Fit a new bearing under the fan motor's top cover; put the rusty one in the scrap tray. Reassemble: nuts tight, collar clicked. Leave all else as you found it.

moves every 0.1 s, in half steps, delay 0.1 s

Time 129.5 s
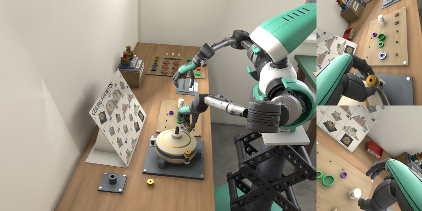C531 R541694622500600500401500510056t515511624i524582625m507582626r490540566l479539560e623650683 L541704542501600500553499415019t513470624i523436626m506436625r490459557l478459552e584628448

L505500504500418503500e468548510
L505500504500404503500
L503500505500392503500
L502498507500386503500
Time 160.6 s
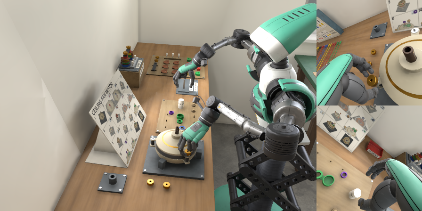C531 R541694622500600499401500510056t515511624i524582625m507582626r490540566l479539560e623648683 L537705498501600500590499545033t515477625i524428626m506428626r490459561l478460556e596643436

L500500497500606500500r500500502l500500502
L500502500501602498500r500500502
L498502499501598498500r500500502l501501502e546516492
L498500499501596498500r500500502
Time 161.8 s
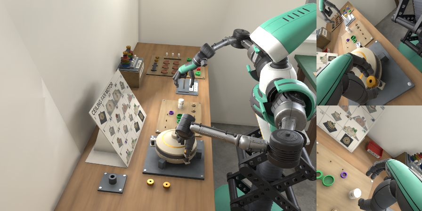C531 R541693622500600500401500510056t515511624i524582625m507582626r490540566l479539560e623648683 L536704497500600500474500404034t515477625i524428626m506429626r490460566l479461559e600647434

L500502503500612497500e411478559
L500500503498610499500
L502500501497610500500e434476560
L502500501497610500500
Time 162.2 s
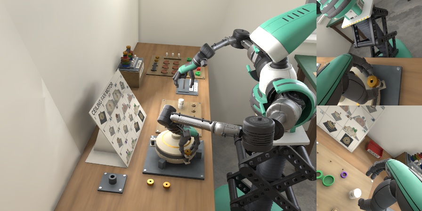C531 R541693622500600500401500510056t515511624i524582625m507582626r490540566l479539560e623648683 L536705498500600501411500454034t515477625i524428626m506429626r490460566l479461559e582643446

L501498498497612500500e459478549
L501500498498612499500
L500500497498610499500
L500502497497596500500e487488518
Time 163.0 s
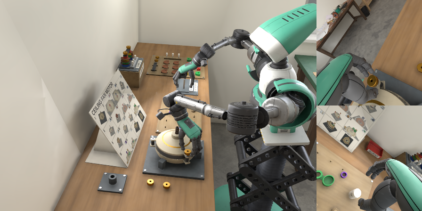C531 R541693622500600500401500510056t515511624i524582625m507582626r490540566l479539560e623648683 L536704498500600500424500564034t515477625i524428626m506429626r490460566l479461559e571637458

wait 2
L502500501
L503502500
hold
L500500500
hold
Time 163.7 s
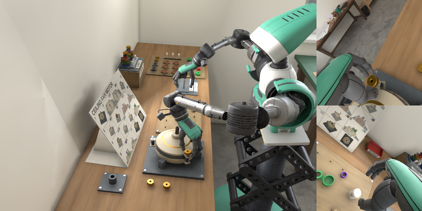C531 R541693622500600500401500510056t515511624i524582625m507582626r490540566l479539560e623648683 L537705498500600500423500564034t515477625i524428626m506429626r490460566l479461559e571637458

Lt500498500i500502500m500502500
Lt500494500i500506500m500506500
Li500506500
L500500500500498500500t500495500i500506500m500506500
Lt500498500i500506500m500506500
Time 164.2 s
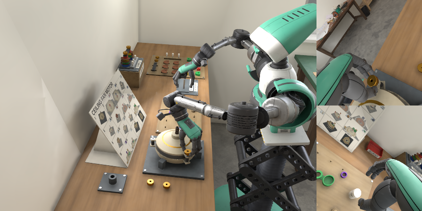C531 R541693622500600500401500510056t515511624i524582625m507582626r490540566l479539560e623648683 L536705498500600500423500564024t515473625i524434626m506434626r490460566l479461559e571637458

L500500500500496500500t500500499i500504500m500506500
L501500498502492501500t500498499m500502499
L498500499502460501500t501490498i499505498m500503498r500500499l500500499
L498500499500416500500t502482496i498508497m500506497r500500497l500500497e510508485
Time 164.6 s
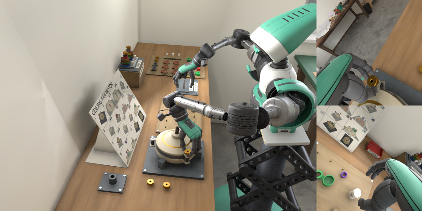C531 R541693622500600500401500510056t515511624i524582625m507582626r490540566l479539560e623648683 L537705498500600500419500559021t514473624i524436626m506438626r490460566l479461559e571637458

L500500497500392500500t503479494i498510497m499508496l501500497
L501500496500386500500r500500497
L501500496502384501500t505480494m499509496r500500497l501499497e544510451
L503500497500384503500i498510497
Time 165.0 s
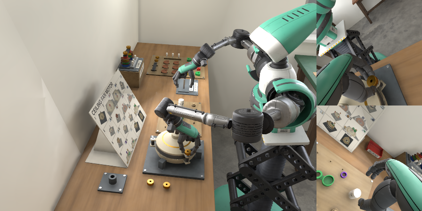C531 R541694622500600500401500510056t515511624i524582625m507582626r490540566l479539560e623648683 L536705498500600500401500484018t513471624i524437626m506438625r490460562l479461556e574640453

L504500498499384502500r500500497l500500498
L505500497500384500500r500499497l500500498
L505500497502382501500
L505500497502382501500
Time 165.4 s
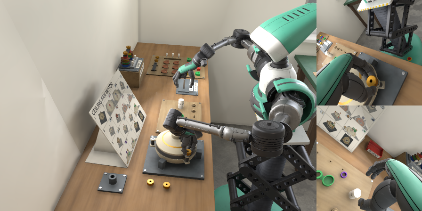C531 R541694622500600500401500510056t515511624i524582625m507582626r490540566l479539560e623648683 L536705498500600499448499415018t513471624i523437626m505438625r490459559l479460553e588643441

L507500498500384503500t506480494m500508497r499499498l500499499
L507500498500384503500
L506500500500390503500
L507500501502398501500i499511496r500499499l500499499e574534486
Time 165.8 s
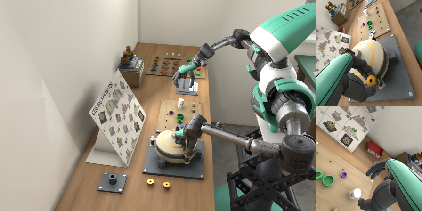C531 R541693622500600500401500510056t515511624i524582625m507582626r490540566l479539560e623648683 L536705497501600499531499405018t513470624i523437626m505438625r490459557l478459552e609650431

L507500501502402501500
L506500502500404503500
L507498504499404502500
L507498504499402502500
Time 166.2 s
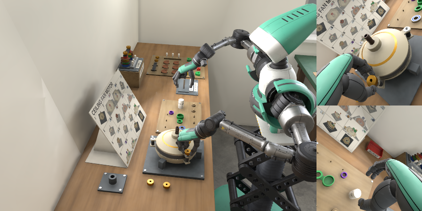C531 R541693622500600500401500510056t515511624i524582625m507582626r490540566l479539560e623649683 L536705497501600500586499449018t513470624i524436626m505437625r490458556l478459551e620655429

L505498504500400503500
L503498505500394503500t506483494i497513496m500511496r500499500e416466516
Re499494502 L503498505499388502500e385446534
L502498504499386502500
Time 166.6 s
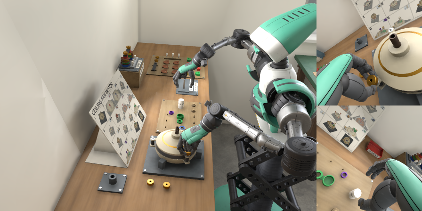C531 R541693622500600500401500510056t515511624i524582625m507582626r490540566l479539560e623648683 L537705497501600501597499524018t514469624i524436626m506437626r490457556l478459551e611652430

L502498504497384500500
L500498506497384500500e384458575
L499498504499384502500
L499498504499386502500e424470572
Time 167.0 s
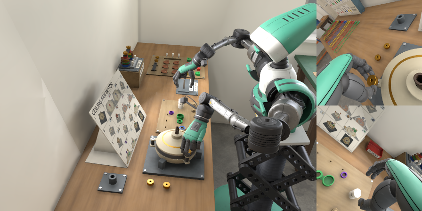C531 R541693622500600500401500510056t515511624i524582625m507582626r490540566l479539560e623648683 L537705498500600501545499589018t515470624i523436626m506438625r490457556l478459551e586641443

Re500506500 L500498503498386499500t503481494m500508496e445454569
L500496503498414499500e467460548
L499496502498460499500
L500496500500490500500
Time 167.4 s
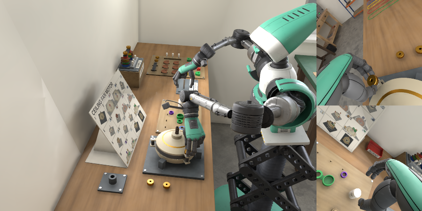C531 R541694622500600500401500510056t515511624i524582625m507582626r490540566l479539560e623649683 L537705498500600500478500597018t516470624i523436626m506438625r490457556l478459551e574634455

hold
Lt503482495i499512497m500508497
L499498502500506500500t501491498i499506499m500504499
L500498500500516500500t499500500i499500500m500499500
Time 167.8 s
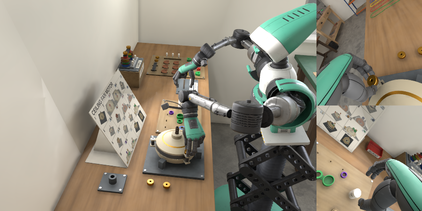C531 R541693622500600500401500510056t515511624i524582625m507582626r490540566l479539560e623649683 L537705498500600500477500597018t515470624i524436626m506438625r490457556l478459551e573634456

L500498500500530500500t500501500i499499500
L500498500500546500500t500502500i500499500m500498500
L500500500500568500500t500502500i500498500m500498500e527492473
L501500498500590500500t500503499i500497499m500497499
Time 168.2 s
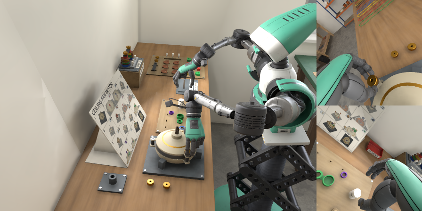C531 R541693622500600500401500510056t515511624i524582625m507582626r490540566l479539560e623649683 L537704498500600500504500600023t515473624i523433626m506436626r490457556l478459551e575634454

L504498498498604499500t500505500i500494499m500492500r500500503l501502502
L503498500498610499500i500496499r500500504l501502506
L503500500500612500500m501496500r500501503e601566423
L501500498500610500500r500502505
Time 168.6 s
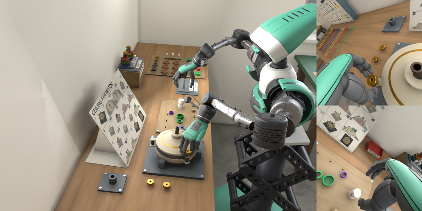C531 R541693622500600499401500510056t515511624i524582625m507582626r490540566l479539560e623649683 L537704498500600500573500568034t515477624i523428625m506428625r490457559l479461555e588637442

L501500496500608500500r500502505l500500502
L498500499500606500500r500500503l500500502
L498502499501604498500r500500502
L498502499501600498500r500500502l500500502
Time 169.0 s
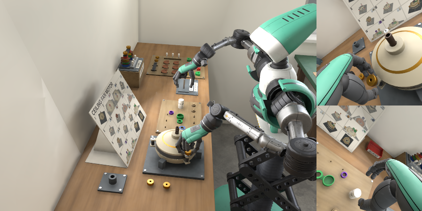C531 R541693622500600500401500510056t515511624i524582625m507582626r490540566l479539560e623649683 L537704498501600499600499495034t515478624i523428625m507429625r490459564l479461558e612652430

L498500499501596498500
L498500499501596498500r500501501
L498500499503596497500
L498500499503600497500
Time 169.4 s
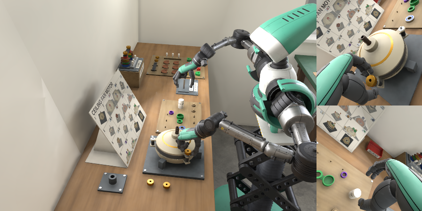C531 R541693622500600500401500510056t515511624i524582625m507582626r490540566l479539560e623649683 L537705497500600499571499430034t515478624i523428625m507429625r490460566l478461560e619656429

L497500500501604498500
L497500500501608498500
L499498502501610498500
L499498502501610498500e407462539
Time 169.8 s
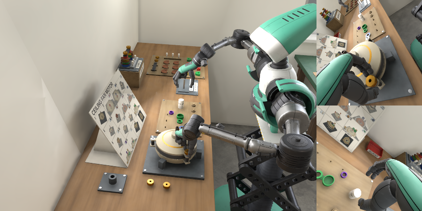C531 R541693622500600500401500510056t515511624i524582625m507582626r490540566l479539560e623649683 L536705497500600499501499400034t515478624i523428625m507429625r490460566l478461560e607650432

L500500503501610498500
L499500502500612497500e410470558
L500500503498612499500
L499498502498610499500e429484560
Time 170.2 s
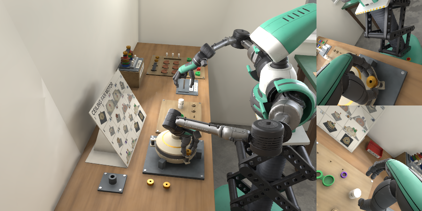C531 R541693622500600500401500510056t515511624i524582625m507582626r490540566l479539560e623649683 L536704498500600500427500431034t515478624i523428625m507429625r490460566l478461560e587643441

L502500501498610499500e440478559
L500500500498610499500
L501498498497610500500e466478544
L501500498497612500500
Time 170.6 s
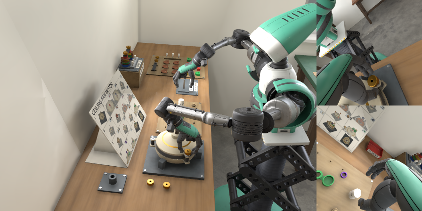C531 R541693622500600500401500510056t515511624i524582625m507582626r490540566l479539560e623649683 L536704498500600501400500506034t515478624i523428625m507429625r490460566l478461560e574639453

L501498498497608500500e486484522
L501500498498574499500
L498498499500530500500
L498500499
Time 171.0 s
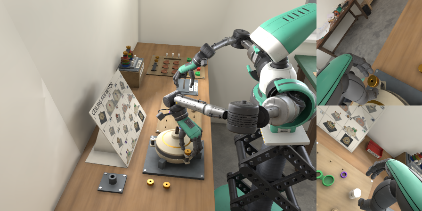C531 R541693622500600500401500510056t515511624i524582625m507582626r490540566l479539560e623648683 L537704498500600500424500565034t515478624i523428625m507429625r490460566l478461560e571636458

hold
Lt500498500i501501500m500501500
Lt500495500i501504500m500505500
L500500500499498502500
Lt500495500i500504500m500505500
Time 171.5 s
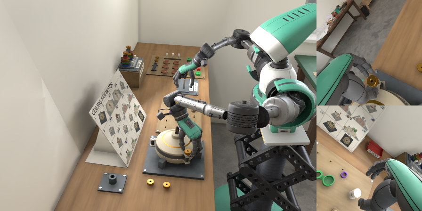C531 R541693622500600500401500510056t515511624i524582625m507582626r490540566l479539560e623649683 L536704498500600500424500565031t515476624i524430625m507430625r490460566l478461560e571636458

L500500500500498500500t500496500i500504500m500505500
L500500500500494500500t500496500i500504500m500505500
L500500500500488500500t500501500i500504500m500502500
L501500498500456500500t500497499i499501500
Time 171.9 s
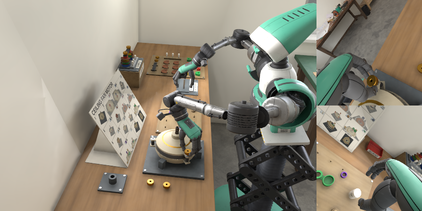C531 R541693622500600500401500510056t515511624i524582625m507582626r490540566l479539560e623649683 L536705498500600500422500563022t515472625i524434625m507436625r490460566l478461560e571636458

L500500497502414501500t501489497i499503499m499504498r500500498l501500498e511506483
L500500497502390501500t502482495i499506498m499507497r500500497
L501500496500384500500t504480494i499507498m499508497r500500497l501500497
L504500495500384500500i499508498m500508497r500500497e541514451
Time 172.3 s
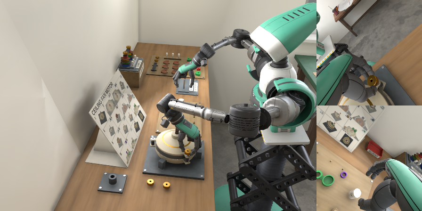C531 R541693622500600500401500510056t515511624i524582625m507582626r490540566l479539560e623648683 L536705498499600500401499514019t514471624i524435625m506437625r490460564l479461558e573638455

L504500495502384501500r500500497l501500497
L505500497502384501500r500500497
L505500497502384501500t505481494r500500497l500500498e582518436
L507500498500384500500r500500497l500500498
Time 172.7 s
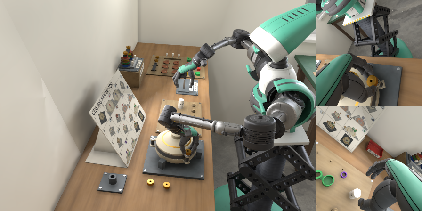C531 R541694622500600499401500510056t515511624i524582625m507582626r490540566l479539560e623649683 L536705498500600499425499434018t513471624i524437625m506438625r491460561l480461555e584642444

L507500498500384500500
L508500499502384501500t506481495r500499498l500499498
L508500499500384503500
L507500501500390503500e589548475
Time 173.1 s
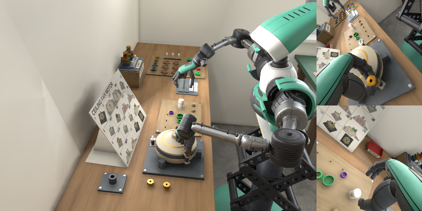C531 R541694622500600500401500510056t515511624i524582625m507582626r490540566l479539560e623648683 L536704497501600499502499400018t512470624i524436625m506437625r491460558l479460553e604648433

L509500502500398503500t507482494m500509496r499499499l500499499
L507500504502402501500
L506500505502404501500i498509497r499499499l500499499e531514497
L506498505499404502500e507506501
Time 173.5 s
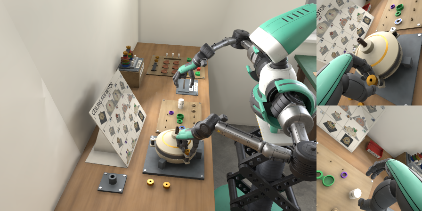C531 R541693622500600500401500510056t515511624i524582625m507582626r490540566l479539560e623649683 L536704497501600500571500430018t514469624i524435625m506436625r490459557l478459551e619655429

L506498505499400502500
L505498507500398503500t506483495i499510497r500498499
L504498508500396503500
L502498507499390502500
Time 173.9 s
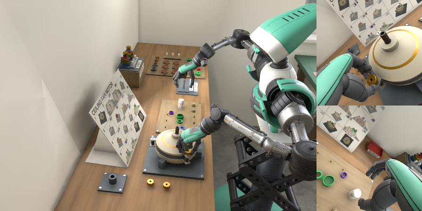C531 R541693622500600500401500510056t515511624i524582625m507582626r490540566l479539560e623649683 L537705497501600501600499496018t515469624i523434625m507437625r490458556l478458551e615654430

L500498506499386502500e367436556
L499498504499384502500e374440572
L499498504499384502500t502483495i498511497m499508497
L497498503499384502500e406474575
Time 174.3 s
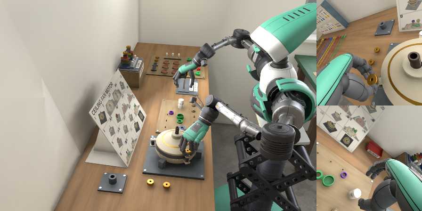C531 R541693622500600500401500510056t515511624i524582625m507582626r490540566l479539560e623648683 L537704497500600501570499571018t517469624i524434625m507437624r490457555l478458551e591642439

Re500500500 L497498503498384499500e427470572
L499498502498386499500e448462566
L500498500497420500500e471472541
L502498501499464502500t501483494m500507498
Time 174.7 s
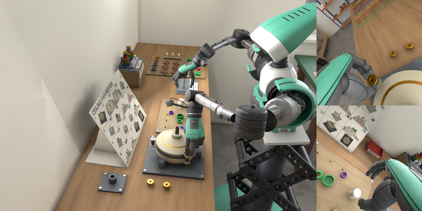C531 R541693622500600500401500510056t515511624i524582625m507582626r490540566l479539560e623648683 L537704498500600501492499600018t517470624i523435625m506438624r490457555l478458551e575635454

L503496500
L501492498
L501494498
Lt499483495
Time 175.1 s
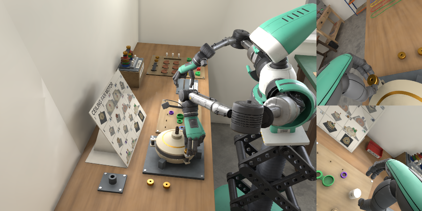C531 R541693622500600500401500510056t515511624i524582625m507582626r490540566l479539560e623649683 L537704498499600500476500597018t517470624i523434625m506438625r490457555l478458551e574634456

hold
hold
L498478496498510499500e508476499
L497458487498524499500e522460492
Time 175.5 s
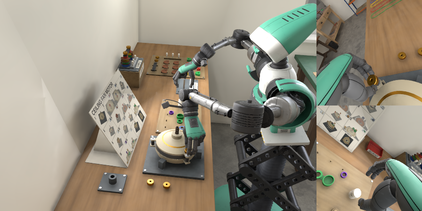C531 R541693622500600500401500510056t515511624i524582625m507582626r490540566l479539560e623649683 L537703498499600500476500597018t515470624i523435625m506438625r490457555l478458551e574634456

L491462467500552500500e545478462
L487482447501578498500
L486494442500590500500
L487500444498592499500
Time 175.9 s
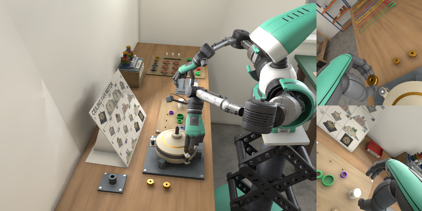C531 R541694622500600499401500510056t515511624i524582625m507582626r490540566l479539560e623649683 L535697492500600501513499599018t515470624i523435625m506438625r490457555l478458551e583630448

L486502454498592499500
L488504458500594500500
L491506458499594502500
L489508457499594502500
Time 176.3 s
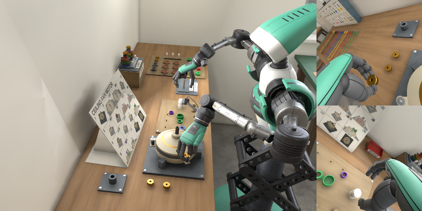C531 R541693622500600499401500510056t515511624i524582625m507582626r490540566l479539560e623649683 L532697481501600501573499568018t515470624i523435625m506438625r490457555l478458551e605645432

L489516460500592500500e601572488
L490524463500592500500
L492534469500594500500
L492542475503594500500
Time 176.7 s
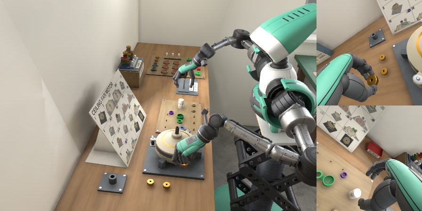C531 R541693622500600500401500510056t515511624i524582625m507582626r490540566l479539560e623649683 L530701473501600500600499506018t515470624i523435625m506438625r490457555l478458551e626661429

L494548482503594500500
L498558490503590500500
L498570496502574501500
L498578499502554501500t500483495i499510497
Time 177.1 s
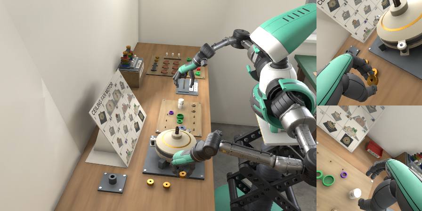C531 R541693622500600500401500510056t515511624i524582625m507582626r490540566l479539560e623649683 L529711469501600500580499441018t515470624i523435625m506438625r490457555l478458551e627661429

L500570500502530501500e467476499
L502552501500512500500
L503528500500502500500
hold
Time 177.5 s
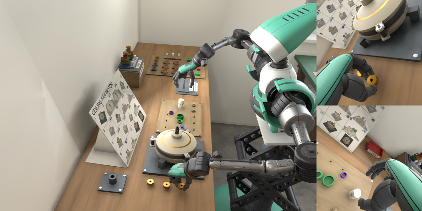C531 R541693622500600500401500510056t515511624i524582625m507582626r490540566l479539560e623648683 L529726469501600500563500422018t515470624i524435625m506438625r490457555l478458551e620656429

hold
hold
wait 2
L499498502
hold
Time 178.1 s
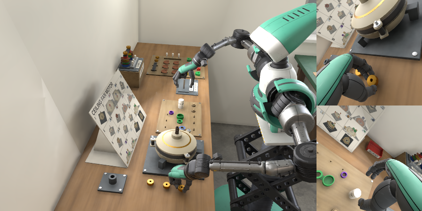C531 R541693622500600500401500510056t515511624i524582625m507582626r490540566l479539560e623648683 L529727468500600500563500422018t514470624i524435625m506438625r490457555l478458551e620656429

hold
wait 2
L500504500
L500506500
L502508501
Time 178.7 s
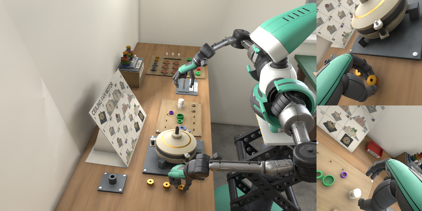C531 R541693622500600500401500510056t515511624i524582625m507582626r490540566l479539560e623648683 L529727469500600500563500422018t514470624i524435625m506438625r490457555l478458551e619656429

L502508501
L500506500
L500498500
hold
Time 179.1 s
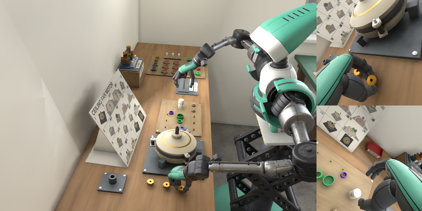C531 R541693622500600500401500510056t515511624i524582625m507582626r490540566l479539560e623648683 L529729469500600500563500422018t514470624i524435625m506438625r490457555l478458551e619656429

hold
L501500498
hold
hold
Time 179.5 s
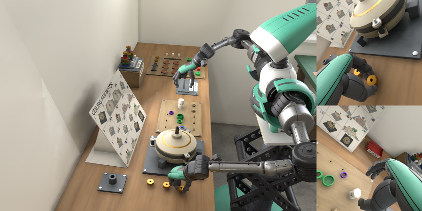C531 R541693622500600500401500510056t515511624i524582625m507582626r490540566l479539560e623648683 L529729469500600500563500422018t514470624i524435625m506438625r490457555l478458551e619656429

Lt501486496i499508498m500506498
Lt500495499i500503499m500502499
Lt500501500i500499500m500499500
Lt500501500m500499500
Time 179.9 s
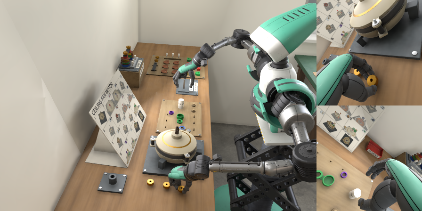C531 R541693622500600500401500510056t515511624i524582625m507582626r490540566l479539560e623648683 L529729469500600500563500422019t514470624i524435625m506437625r490457555l478458551e619656429

Lt500501500i500498500m500498500
Lt500502500i500498500m500498500
Lt500505500i500495500m500494500r500501501l500500501
Lt501510500i500490500m500489500r500502504l500501504
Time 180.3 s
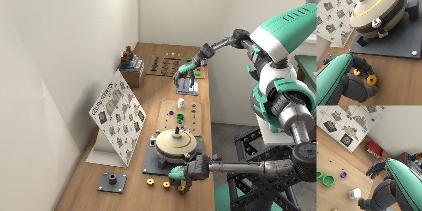C531 R541693622500600500401500510056t515511624i524582625m507582626r490540566l479539560e623648683 L529729469500600500563500422023t514473624i524433625m506435625r490457555l478458551e619656429

Lt501514500i500485500m500485500r500503505l500501503
Lt501516500i500484500m500484500r500501506l501502505
Lt500511500i500491500l500500503
Lr500500502l500500503
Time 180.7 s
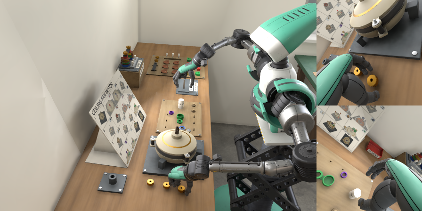C531 R541693622500600500401500510056t515511624i524582625m507582626r490540566l479539560e623648683 L529729469500600500563500422053t515487625i524418625m506419626r490460561l478460555e619656429

Lr500500502l500500502
Lr500500502
Lr500500502
Lr500500502l501500501
L500496500
